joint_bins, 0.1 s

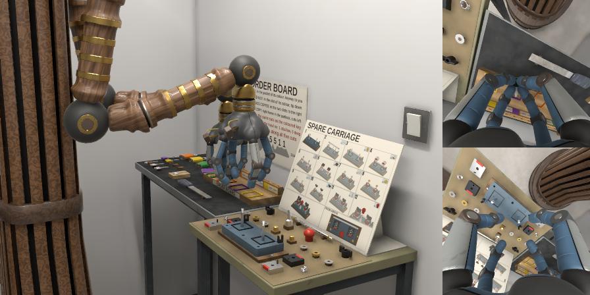R joints 13 -18 -1 130 0 -111 -97, 374 -304 184, 0 0 -100, 10 100 0, 78, tips 0 -49 179, 49 0 179, 0 48 179, -48 0 179. L joints -15 3 -11 96 1 -98 6, 511 33 88, 0 -1 -100, -94 35 0, 10, tips 0 15 177, 16 1 179, 0 -15 178, -16 1 178. Torso joints 679. Base. Camera -354 -1538 598, 46 86 -23, 88 -47 0

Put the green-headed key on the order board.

128 128 128 128 128 128 128 102 128 128 128 128 128 128 128 128 128 128 128 128 130 128 128 130 128 126 111 0 128 128 128 128 128 128 128 128 128 128 128 128 128 128 128 128
